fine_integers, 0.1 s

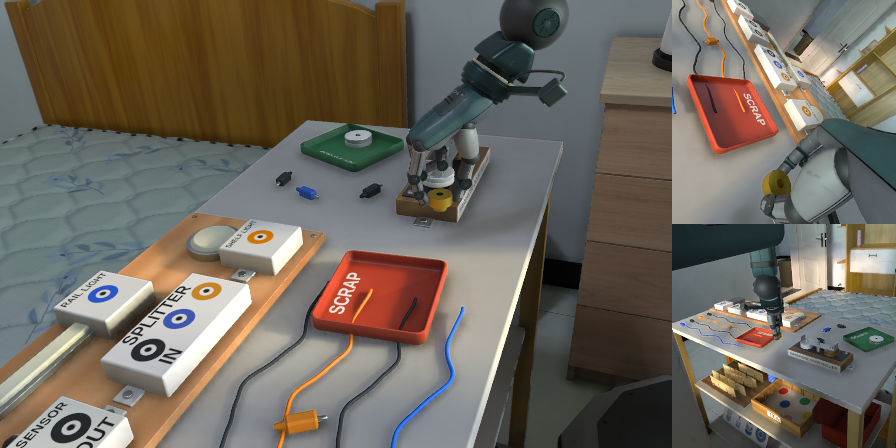R 491 209 70, 0 0 -100, 91 41 0, 15, tips 15 27 124, 15 68 125, 6 45 62. Camera 392 922 447, 28 -82 -50, -96 -28 -8
49136,20906,7040,-17094,-26356,38,1461,1522,2685,12409,1487,6822,12516,649,4469,6237

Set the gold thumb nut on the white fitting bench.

48978,22244,3927,-16749,-26578,41,10,1621,3638,12209,1619,5823,12265,649,4471,6228
